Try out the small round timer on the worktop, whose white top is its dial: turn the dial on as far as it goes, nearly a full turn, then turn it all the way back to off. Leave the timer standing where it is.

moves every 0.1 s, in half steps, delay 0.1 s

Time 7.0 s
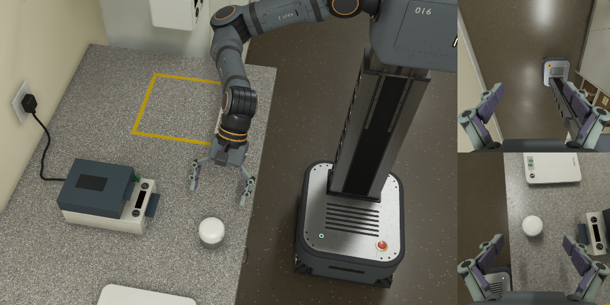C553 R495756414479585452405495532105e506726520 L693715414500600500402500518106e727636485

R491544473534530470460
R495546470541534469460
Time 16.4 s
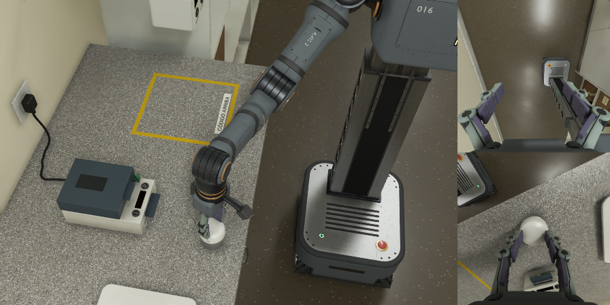C553 R492770405499600499460499408046e528731476 L694715414500600500402500518106e727636484

R501532504504354499500
R501532504502354500500
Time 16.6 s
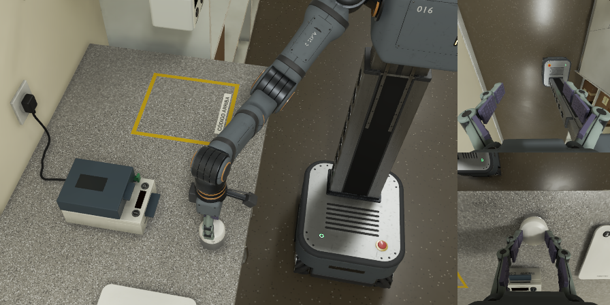C553 R492770405499600499489499401046e528731475 L694715414500600500402500518106e727636484

R501534504504354497500
R501534504504354497500
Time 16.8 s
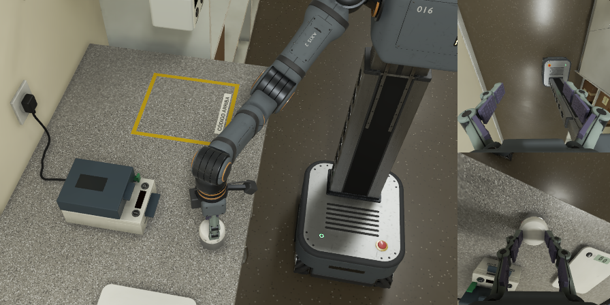C553 R492770405499600499538499407046e528731476 L694715414500600500402500518106e727636484

R501532504504354497500
R501532504504354497500 L494498499
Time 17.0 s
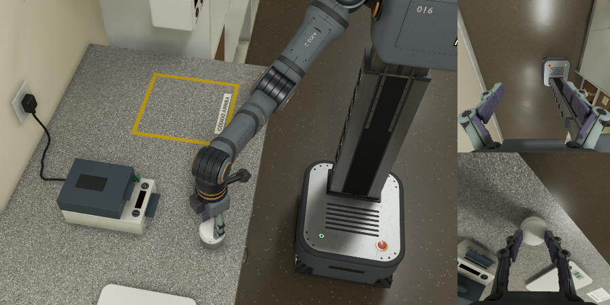C553 R492770405499600499563500422046e528731476 L694715414500600500402500518106e727636484

R501532504504354497500
R499532504504354497500
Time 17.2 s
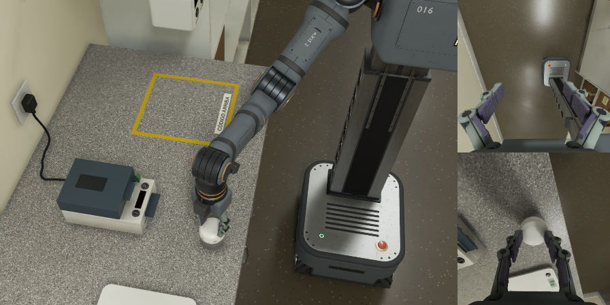C553 R492770405499600499592501462046e528731475 L694715414500600500402500518106e727636484

R499534504502354498500
R499532504502354498500
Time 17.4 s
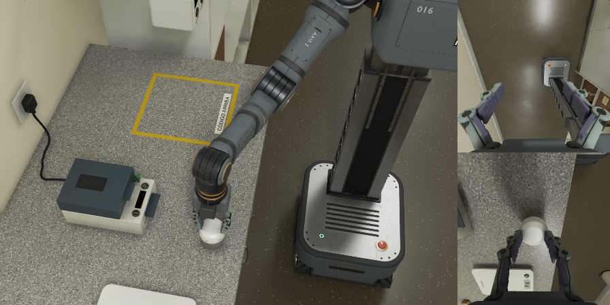C553 R492770405499600499600501491046e528731475 L694715414500600500402500518106e727636484

R499532504504354499500
R499532504504354499500
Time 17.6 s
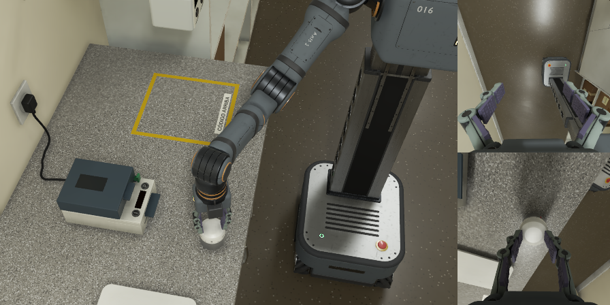C553 R492770405499600499592501539046e528731476 L694715414500600500402500518106e727636484

R499532504504354499500
R499532504504354497500
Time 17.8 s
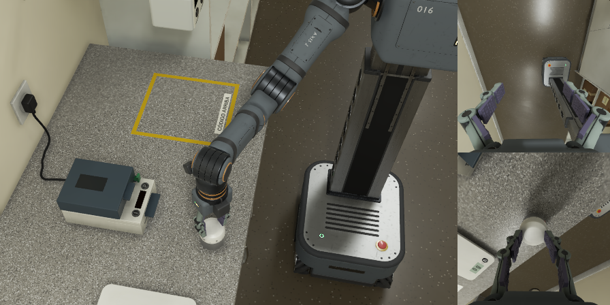C553 R492770405499600499570502571046e528731476 L694715414500600500402500518106e727636484

R499532504504354497500
R499532504504356497500
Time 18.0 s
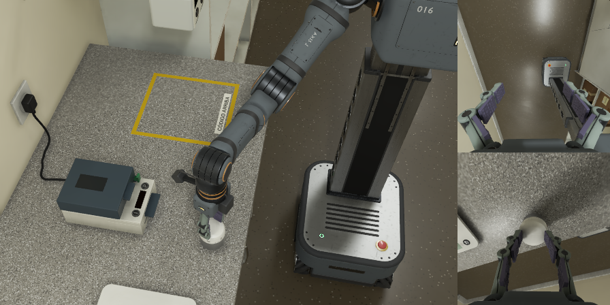C553 R492770405499600499546501589046e528731476 L694715414500600500402500518106e726636484

R499532504504356497500
R499532504504354499500
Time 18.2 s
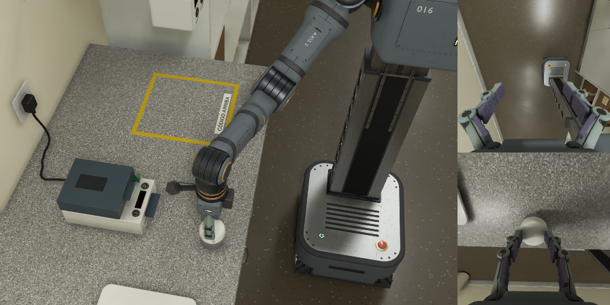C553 R492770405499600499499501600046e528731476 L694715414500600500402500518106e727636484

R499532504504358499500
R499532504502374500500
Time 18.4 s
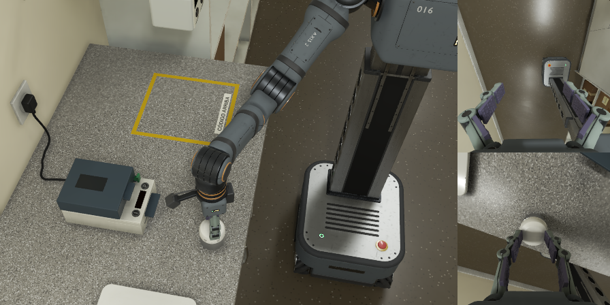C553 R492770405499600499460500592046e528731476 L694715414500600500402500518106e727636484

R499532504504398497500
R499532504504434497500
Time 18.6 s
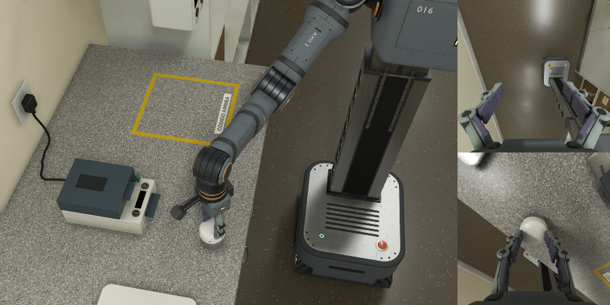C553 R492770405499600499439500579046e528731476 L694715414500600500402500518106e727636484

R499532504504464497500
hold
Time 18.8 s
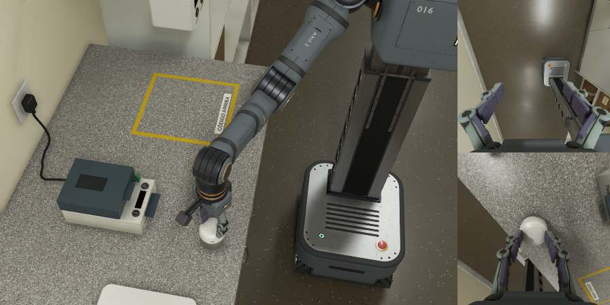C553 R492770405499600499425500566046e528731475 L694715414500600500402500518106e727636484

hold
hold
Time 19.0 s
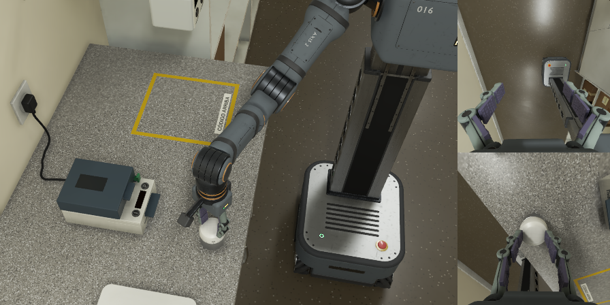C553 R492770405499600499424499565046e528731475 L694715414500600500402500518106e727636484

hold
R499510504502498498510
R499490504502504498504
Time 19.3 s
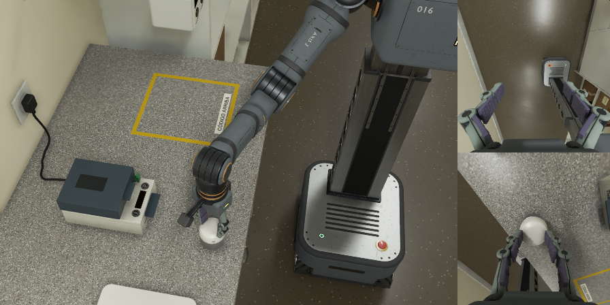C553 R492770405499600499424499565046e528731475 L694715414500600500402500518106e727636484

R499486504502532498500
R499488504500568498500
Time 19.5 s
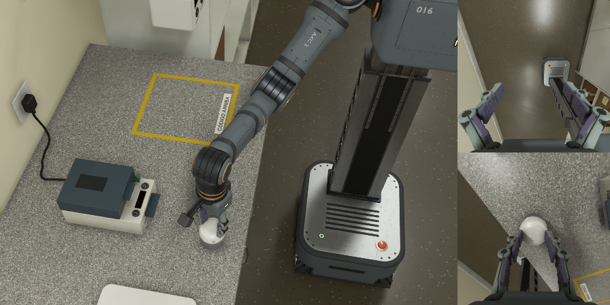C553 R492769405499600500424500565044e528731476 L694715414500600500402500518106e727636484

R501490506500594500500
R503492506500608500500
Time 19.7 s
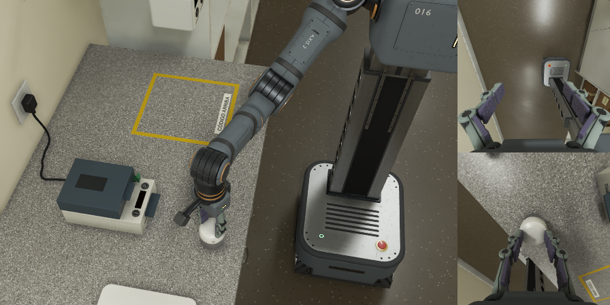C553 R491769405500600500439500579042e527731476 L693715413500600500402500518106e727636485

R503494504500614500500
R500498502500610500500
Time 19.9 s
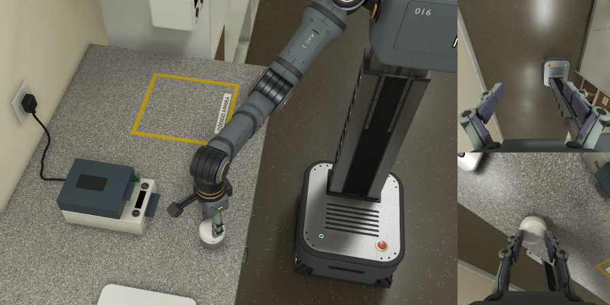C553 R492768405500600500457500590044e527731476 L693715414500600500402500518106e727636485

R500500500500580500500
R500500502500546500500
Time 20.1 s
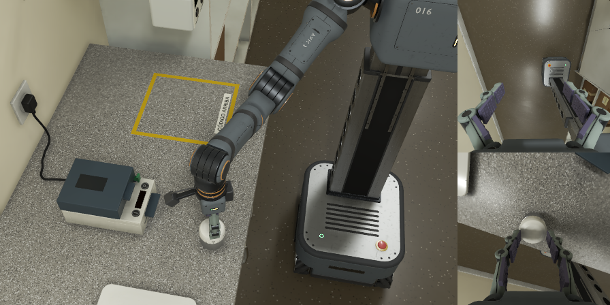C553 R492768405500600500494500600051e527731476 L693715414500600500402500518106e727636485

hold
hold
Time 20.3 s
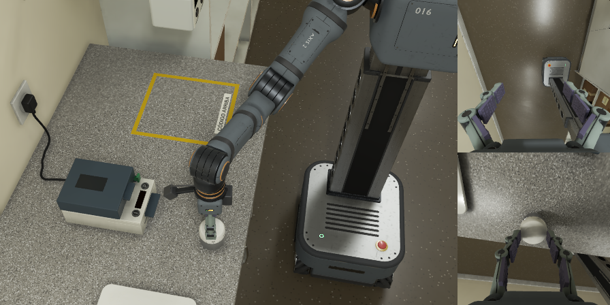C553 R492768405500600500506500600051e527731476 L693715413500600500402500518106e727636485

hold
hold
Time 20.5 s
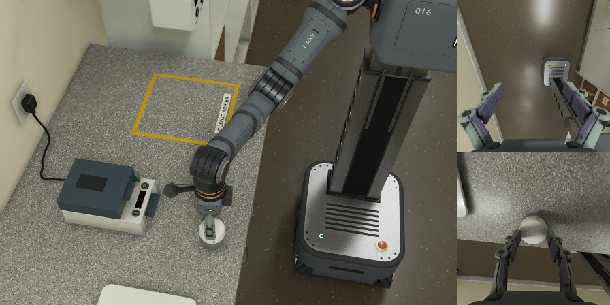C553 R492768405500600500508500600051e527731476 L693715413500600500402500518106e727636485

R500506502500500500493
R500514502
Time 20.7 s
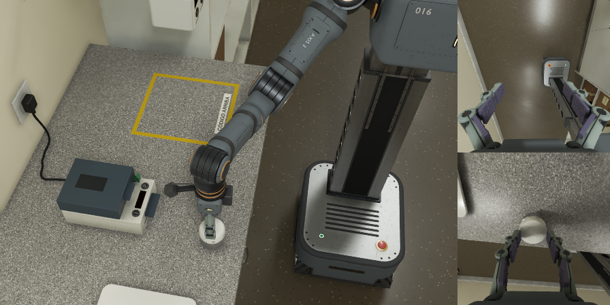C553 R492768405500600500508500600051e527731476 L693715414500600500402500518106e727636485

R500530502
R500540502500496500500
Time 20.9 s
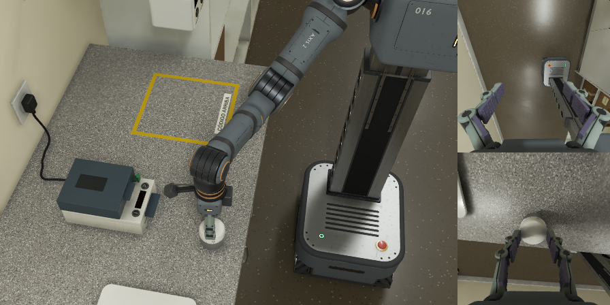C553 R492769405500600500508500600051e527731476 L693715413500600500402500518106e727636485

R501538504500474500500
R501538504502448500500
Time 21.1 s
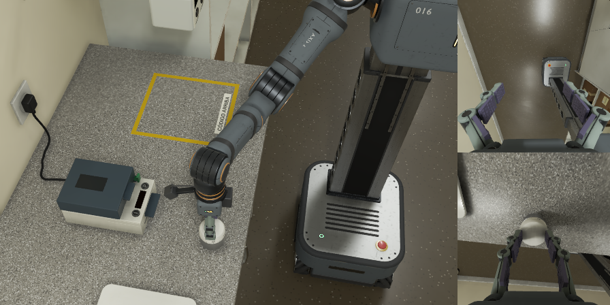C553 R492770405499600499507501600046e528731476 L694715414500600500402500518106e727636485

R501536504504420499500
R500536502504402497500
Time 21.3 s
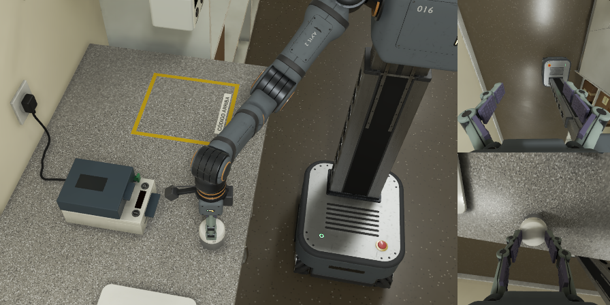C553 R492770405499600499492501600048e528731476 L694715414500600500402500518106e727636484

R501536504504406497493
R501534504504422497500
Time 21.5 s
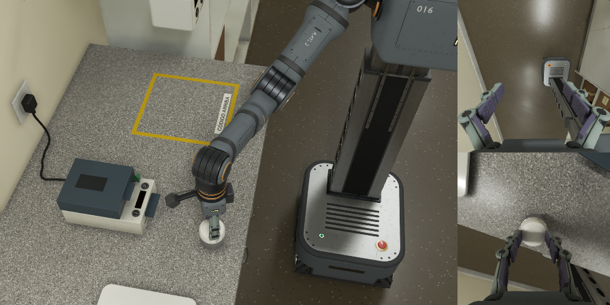C553 R492770405499600499466501594048e528731476 L694715414500600500402500518106e727636484

R501534504504444497500
R501536504504460497500
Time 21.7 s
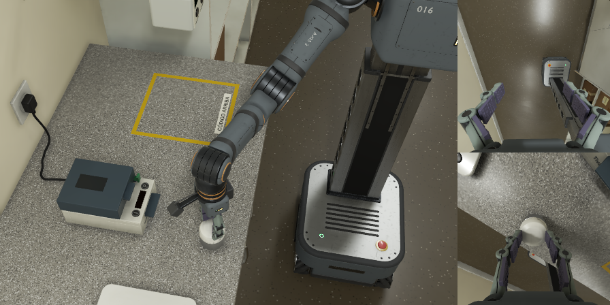C553 R492770405499600499448500585047e528731475 L694715414500600500402500518106e727636484

R501536504504474497500
hold
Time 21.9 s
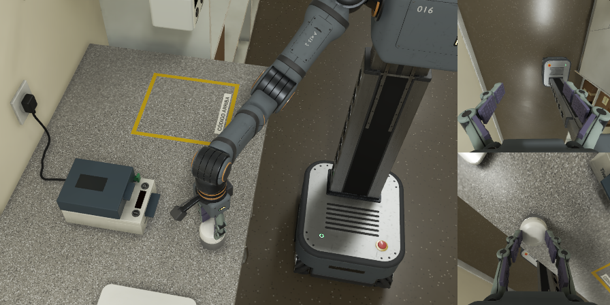C553 R492770405499600499440500580046e528731475 L694715414500600500402500518106e727636484

hold
hold
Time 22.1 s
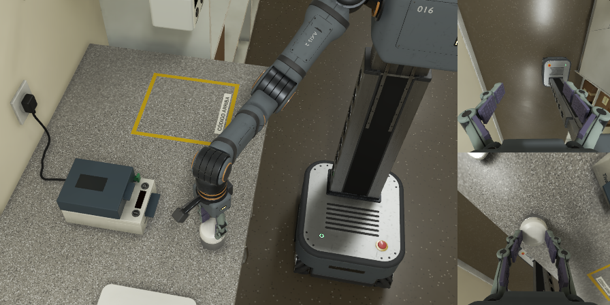C553 R492770405499600499437500578046e528731475 L694715414500600500402500518106e727636484

hold
R499510506502498498540
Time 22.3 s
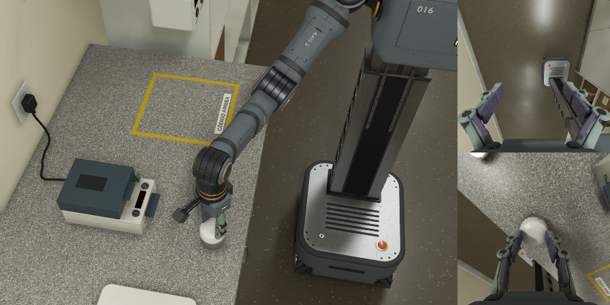C553 R492770405499600499437500578046e528731475 L694715414500600500402500518106e726636484

R499488506502498498540
R504482512496498503540
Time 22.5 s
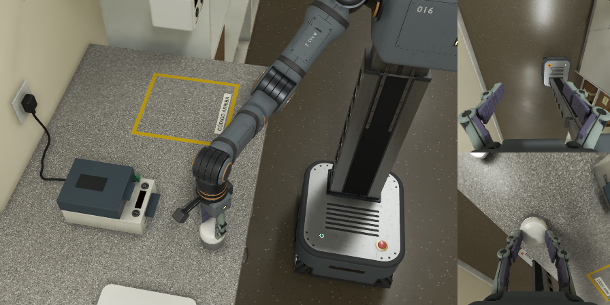C553 R492770405499600499437500577046e528731476 L694715414500600500402500518106e727636484

R513480520489498510540
R533476539479498522540
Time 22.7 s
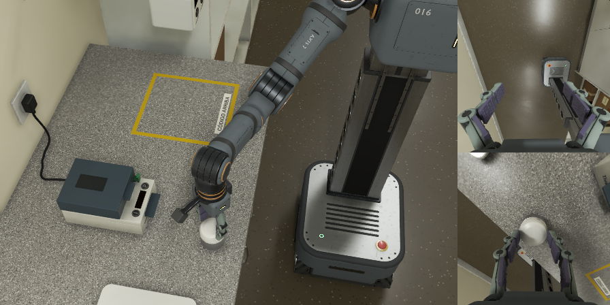C553 R492769405498600498436500577066e527734478 L693715413500600500402500518106e727636485

R552474556472500529540
R566472570467500534500
